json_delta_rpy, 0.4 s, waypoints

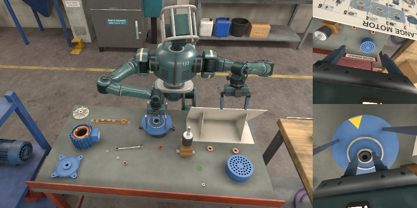R 322 -106 853, -1 0 -100, 0 100 0, 42. L 414 308 1086, 27 6 -96, 0 100 6, 110. Base. Camera 1195 -22 1839, -72 -7 -69, -8 100 -1

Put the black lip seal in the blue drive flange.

{"right": {"position": {"x": -0.1, "y": 0.0, "z": 11.2}}, "left": {"position": {"x": 0.1, "y": 0.0, "z": -0.1}}}
